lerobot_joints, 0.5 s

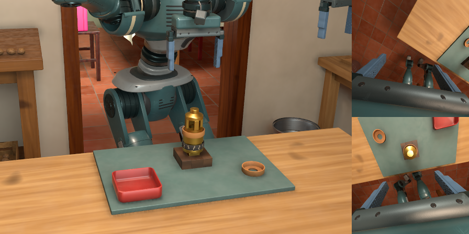R joints 117 50 -101 109 -71 94 -103, 417 -214 259, 0 0 -100, -33 -94 0, 110. L joints 121 36 -106 80 -67 97 -138, 511 211 312, 0 0 -100, 0 -100 0, 110. Torso joints 372. Base. Camera 1346 -964 605, -74 56 -38, 59 81 3
{"right_j1.pos": 116.7, "right_j2.pos": 50.5, "right_j3.pos": -100.7, "right_j4.pos": 109.0, "right_j5.pos": -70.7, "right_j6.pos": 94.2, "right_j7.pos": -103.3, "right_grip.pos": 100, "left_j1.pos": 120.5, "left_j2.pos": 36.0, "left_j3.pos": -105.9, "left_j4.pos": 80.1, "left_j5.pos": -66.5, "left_j6.pos": 96.9, "left_j7.pos": -137.9, "left_grip.pos": 100, "t1.pos": 372.1, "forward.pos": 0.0, "left.pos": 0.0, "turn_left.pos": 0.0}

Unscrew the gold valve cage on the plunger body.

{"right_j1.pos": 111.7, "right_j2.pos": 51.5, "right_j3.pos": -107.0, "right_j4.pos": 103.8, "right_j5.pos": -77.1, "right_j6.pos": 86.8, "right_j7.pos": -89.9, "right_grip.pos": 100, "left_j1.pos": 120.5, "left_j2.pos": 36.1, "left_j3.pos": -105.9, "left_j4.pos": 80.2, "left_j5.pos": -66.6, "left_j6.pos": 96.8, "left_j7.pos": -137.8, "left_grip.pos": 100, "t1.pos": 372.8, "forward.pos": 0.0, "left.pos": 0.0, "turn_left.pos": 0.0}
